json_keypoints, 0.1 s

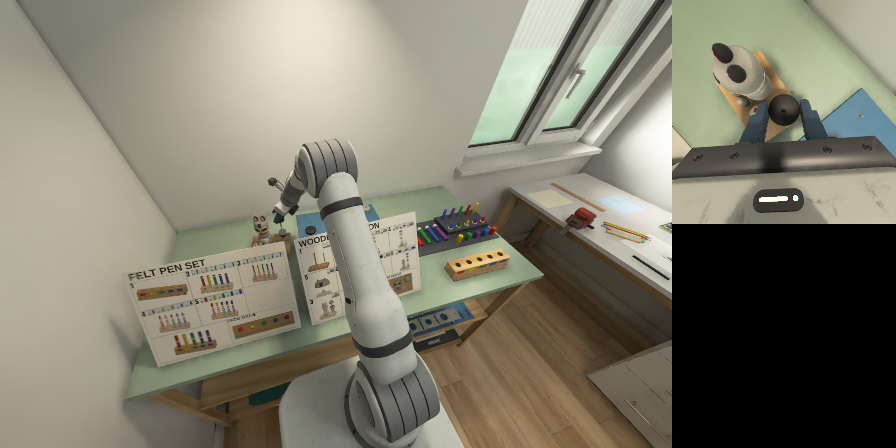R 744 130 143, 33 38 -87, 76 -65 1, 39. Base. Camera 3 124 755, 70 -23 -68, -31 -95 0
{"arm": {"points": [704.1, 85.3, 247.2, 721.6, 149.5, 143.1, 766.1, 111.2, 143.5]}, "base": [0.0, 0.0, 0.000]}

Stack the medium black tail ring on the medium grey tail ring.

{"arm": {"points": [703.4, 85.6, 245.8, 724.3, 146.9, 141.7, 762.0, 114.4, 142.0]}, "base": [0.1, 0.0, 0.000]}
